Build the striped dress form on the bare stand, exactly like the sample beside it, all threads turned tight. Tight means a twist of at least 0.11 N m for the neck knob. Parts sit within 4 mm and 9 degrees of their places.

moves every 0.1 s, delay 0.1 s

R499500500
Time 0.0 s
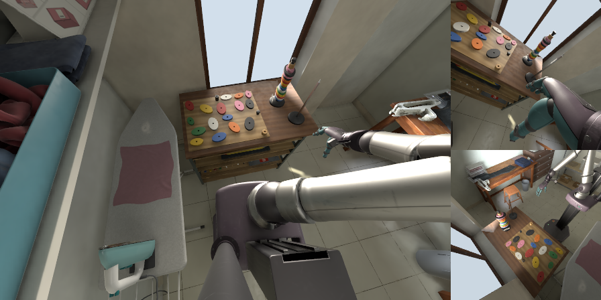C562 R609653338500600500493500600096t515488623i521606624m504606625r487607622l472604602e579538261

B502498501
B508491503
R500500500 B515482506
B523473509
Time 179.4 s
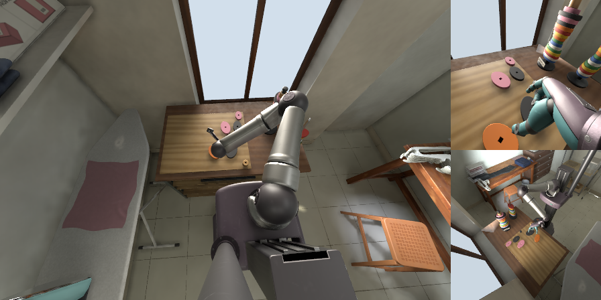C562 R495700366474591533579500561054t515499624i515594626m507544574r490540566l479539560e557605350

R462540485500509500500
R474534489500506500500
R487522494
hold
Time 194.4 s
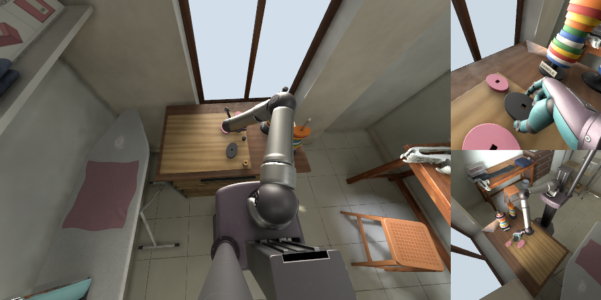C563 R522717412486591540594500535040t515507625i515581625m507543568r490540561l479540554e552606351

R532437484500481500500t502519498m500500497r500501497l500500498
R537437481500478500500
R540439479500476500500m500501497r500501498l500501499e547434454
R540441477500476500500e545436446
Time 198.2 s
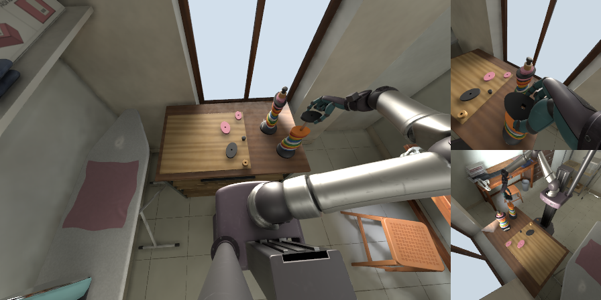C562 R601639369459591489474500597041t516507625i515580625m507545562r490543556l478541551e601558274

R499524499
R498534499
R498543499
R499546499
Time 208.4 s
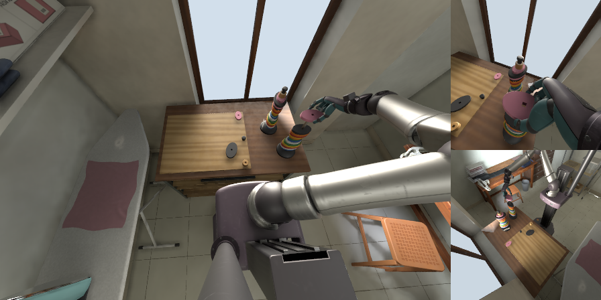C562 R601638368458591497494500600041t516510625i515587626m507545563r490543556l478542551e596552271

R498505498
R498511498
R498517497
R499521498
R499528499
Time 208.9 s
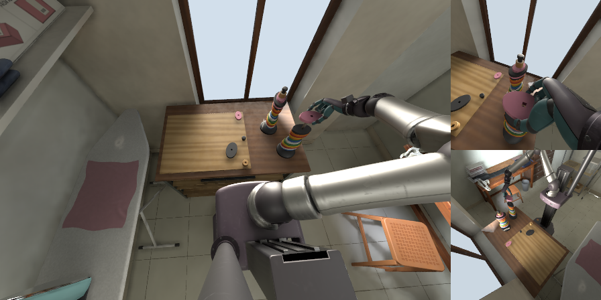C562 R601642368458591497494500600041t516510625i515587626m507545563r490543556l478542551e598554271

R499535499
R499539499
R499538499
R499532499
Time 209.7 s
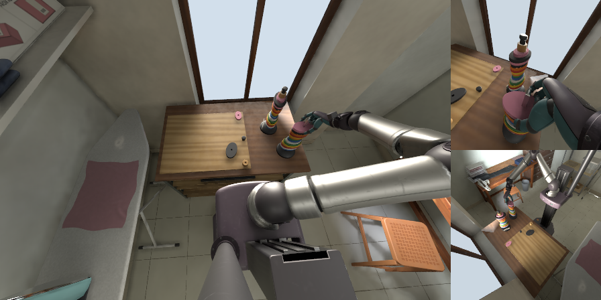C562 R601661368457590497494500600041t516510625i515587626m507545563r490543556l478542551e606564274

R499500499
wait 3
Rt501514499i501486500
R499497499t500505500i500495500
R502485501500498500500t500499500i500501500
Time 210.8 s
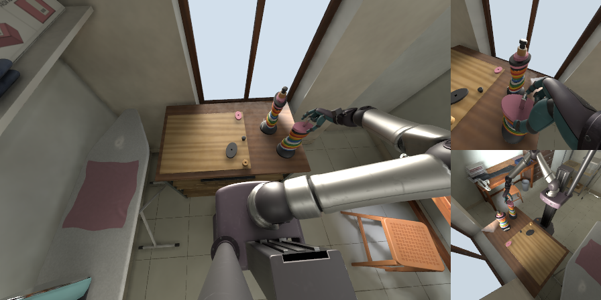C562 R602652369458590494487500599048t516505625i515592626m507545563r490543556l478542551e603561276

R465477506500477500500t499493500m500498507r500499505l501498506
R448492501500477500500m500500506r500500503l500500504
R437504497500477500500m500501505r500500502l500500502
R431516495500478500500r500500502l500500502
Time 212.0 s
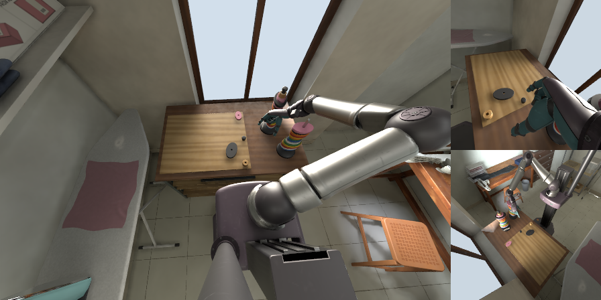C562 R551667368472591469426500567060t515496625i515598626m507544574r490541565l479539559e602568298

R445548497500482500500e492538547
R446550497500483500500
R446551497501483500500
R448552498501484500500
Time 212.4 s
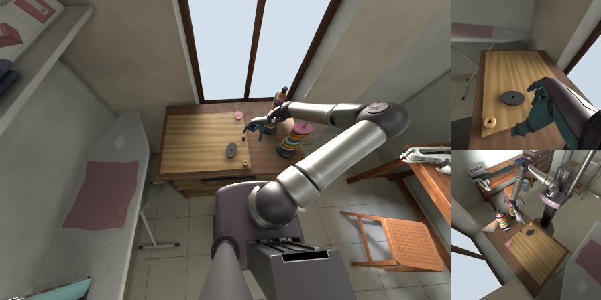C562 R533683367478590463414500551060t515496625i515598626m507544574r490541566l478539560e599581314

R449553498501484500500
R453555498501485500500
R458556498500487500500
R469550498500490500500
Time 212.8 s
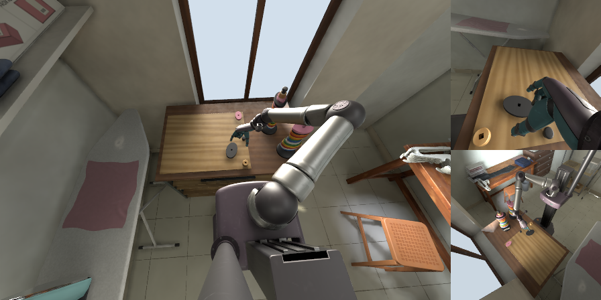C562 R517701367485590460406500534060t515496625i515598626m507544574r490541566l478539560e591596330

R479541498
R490526498501497500500
hold
hold
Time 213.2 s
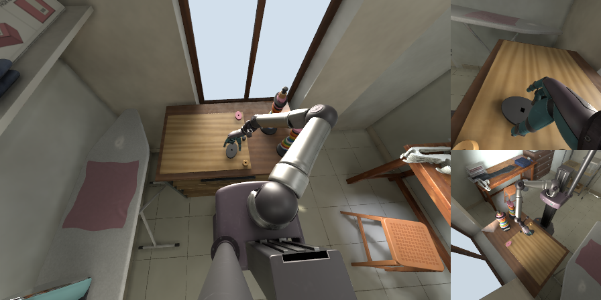C562 R509715366489590458403500525060t515496625i515598626m507544574r490541566l478539560e584608337

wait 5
R501500499
hold
hold
R501508501t500503500i500496500
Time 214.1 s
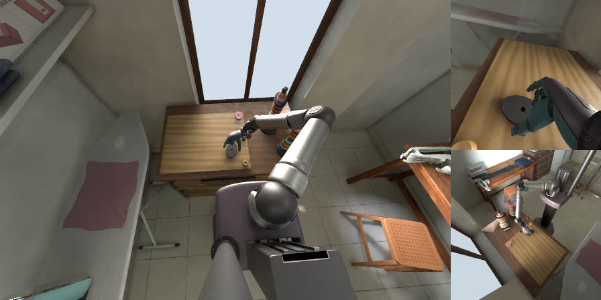C562 R509717366489591459403500525060t515496625i515598626m507544574r490541566l478539560e584609337

R501516502
R501519501i500496500
R500515501t500502500i500496500
R500508499t500502500
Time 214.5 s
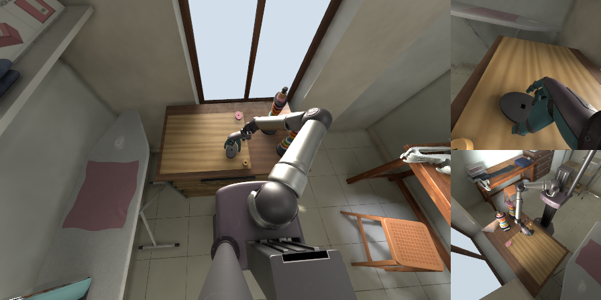C562 R509721367489591459403500525055t515499625i515593626m507544574r490541566l478539560e583613338

R500503499t500502500i500496500
Rt500502500i500496500
hold
R500500499t500502500i500496500
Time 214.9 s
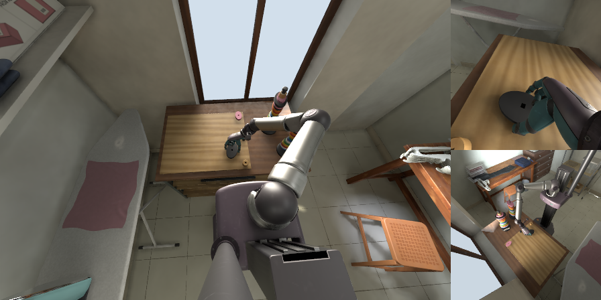C562 R509723367489591459403500525051t515500625i515589626m507544574r490541566l478539560e583614338

Ri500501500
Rt500501500i500499500
R500500499500499500500t500508501i500492500m500500498r500500499l501501498
Rt500515501i501484500m500500497r500500497
R500498499500500500500t500517500i501483499m500500497l501500497
R502487499500502500500t500518500m500500497r500500497l501500497
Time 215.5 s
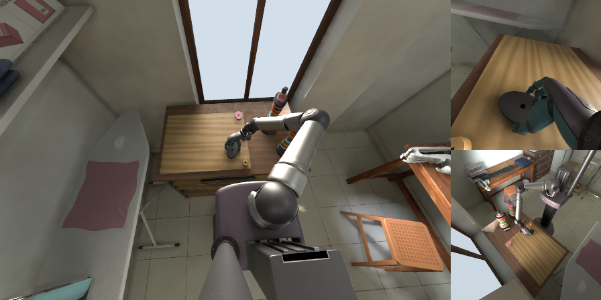C562 R509723367490591459403500524048t515502625i515586626m507544571r490541563l479539557e583614339

R506472499500504500500i501484499m500500497r500500497
R513455499500507500500m500500497l500500498
R521445499500511500500t501517500m500500497r500500497l500500498
R528440499500516500500
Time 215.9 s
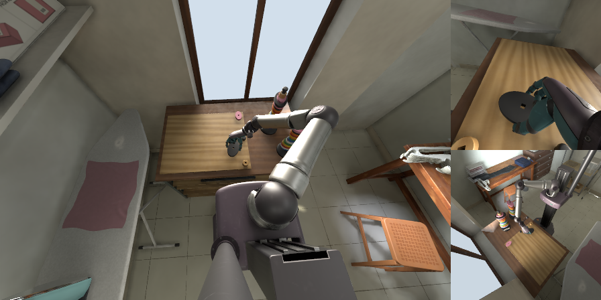C562 R511713367488591459404500529048t515502625i515586626m507544568r490541561l479539555e585608336

R533439498500518500500m500500497r500501497l500501498
R537440497500520500500
R539441498500520500500m500500497r500501498l500501498
R540442498500519500500
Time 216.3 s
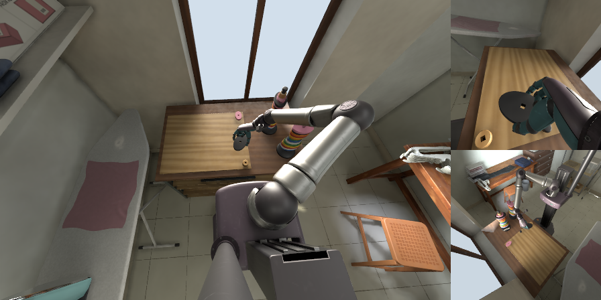C562 R522693367480591463412500548048t515502625i515586626m507544565r490541558l479540553e595590325

R540443498500519500500
R541443498500518501500m500501499r499501499l500501499
R541444498499518501500
R542444499499517500500
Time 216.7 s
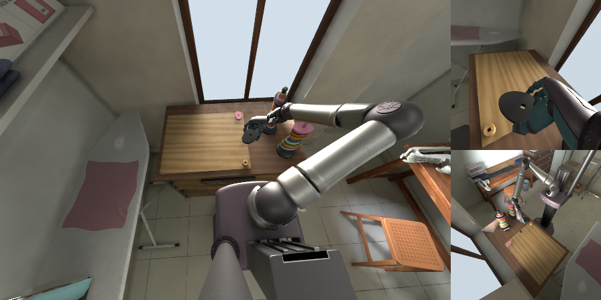C562 R535675367472591469425500566048t515502625i515586626m507544563r490542556l478541551e600574308

R542445499499517500500
R543446499500517500500
R545447499500518500500
R547449498500518500500
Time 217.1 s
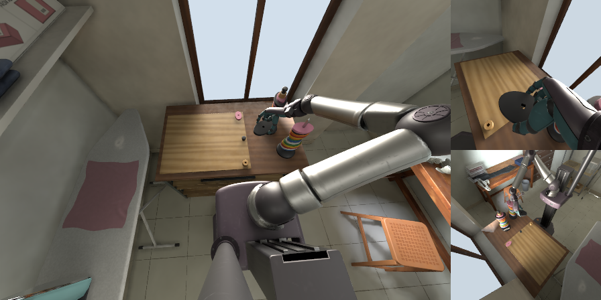C562 R551654367466591476442500581048t515502625i515586626m507545563r490542556l478542551e598558288

R550452498500519500500
R554457498500520500500
R558464499500522500500
R561474499500523500500
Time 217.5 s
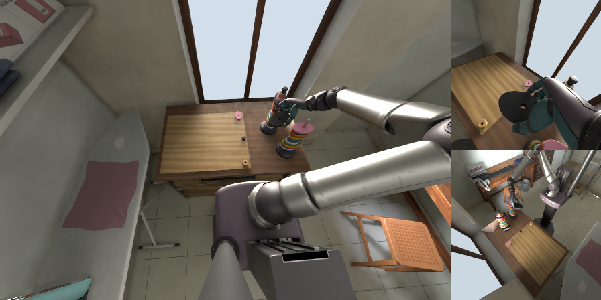C562 R568640368461591484462500592048t515502625i515586626m507545563r490542556l478542551e593550276

R564484499500523500500
R566494499500521500500
R565500499500518500500
R556505499500513500500
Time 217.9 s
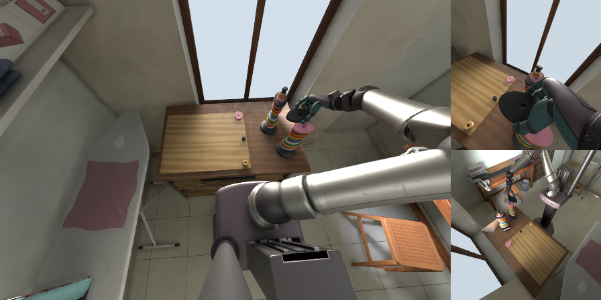C562 R590636368458591494486500599048t515502625i515586626m507545563r490542556l478542551e593549271

R543506499500509500500
R526505499
hold
hold
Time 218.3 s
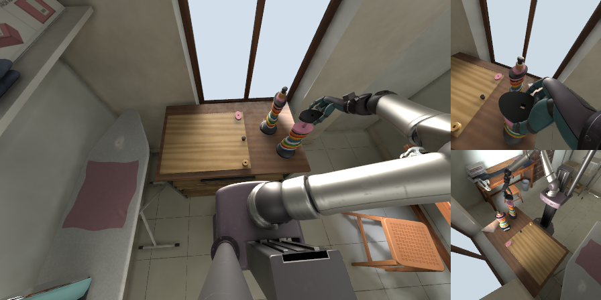C562 R601638368457590497494500600048t515502625i515586626m507545563r490542556l478542551e596552270

hold
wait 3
R498499499
R497499499
hold
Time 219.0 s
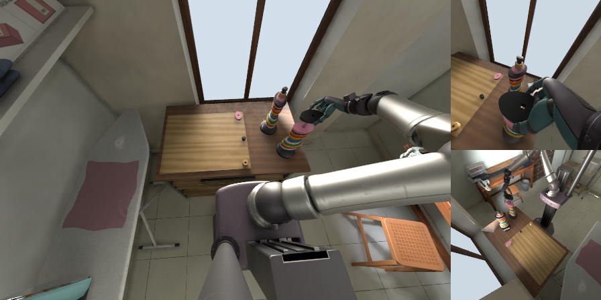C562 R601638368458591497494500600048t515502625i515586626m507545563r490542556l478542551e596552271

hold
hold
R500504501500500501500
R500508502
R500514502
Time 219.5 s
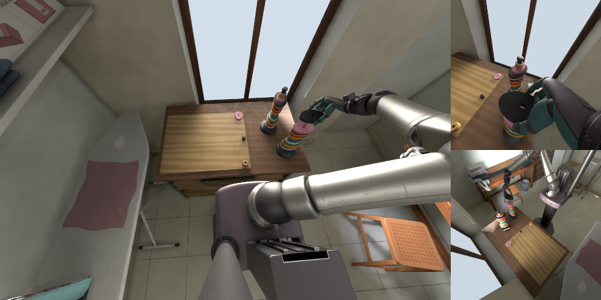C562 R601638368457590497494500600048t515502625i515586626m507545563r490542556l478542551e597553271

R500518501500500501500
R499523499
R499528499
R499531499e515519502
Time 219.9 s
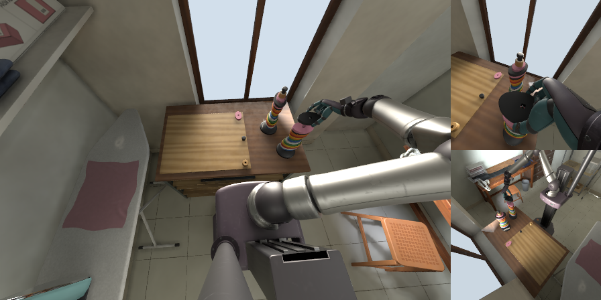C562 R601644369456590497494500600048t515502625i515586626m507545563r490542556l478542551e599555272

R499532499
R499528499
R499522499
R499513499
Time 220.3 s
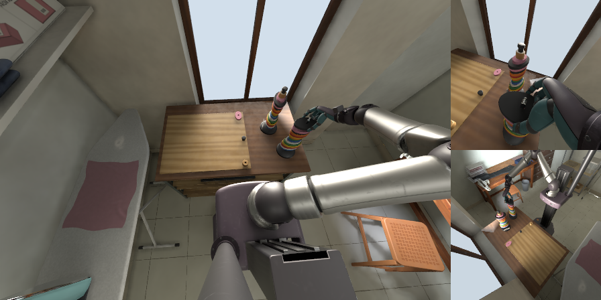C562 R601654369456590497494500600048t515502625i515586626m507545563r490542556l478542551e604562273

hold
hold
hold
R499500499t501513500i501488499
R499498499t500504500i500496500
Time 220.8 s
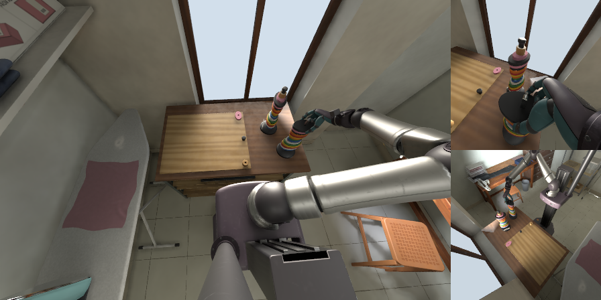C562 R601658369456590497494500600048t515502625i515586626m507545563r490542556l478542551e605564273

R501486499500502500500t500499500i500501500
R503472499500506500500t500497500i500503500
R501463499500512499500t500496500i500504500
R495462498500517500500i500504500m500500501
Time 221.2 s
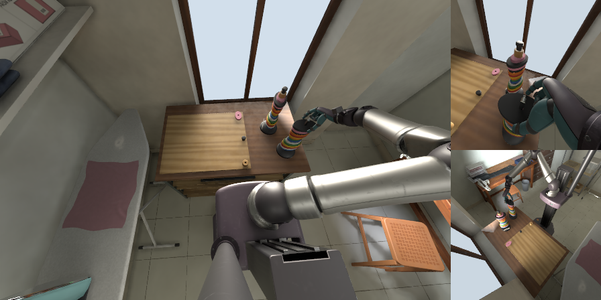C562 R602651369456590500499500600053t515499625i515589625m507545563r490542556l478542551e602559272

R483468498500521500500t500501500i500506500m500499505r500498503l500499501
R471475498500524500500t500501500m500500506r500498506l501498505
R459484498500525499500m500500506r500499505l500499504
R450492499500526499500m500500506l501498504
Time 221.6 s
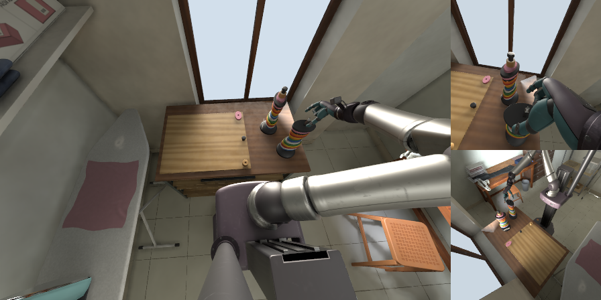C562 R596642369457590509521500598056t515499625i515595625m507544568r490540560l478540554e593549268

R445503503500526500500m500499505r500500502l501498503
R444512509500526500500l501499503
R445522517500525500500r500500502
R447528523500525500500r500500502
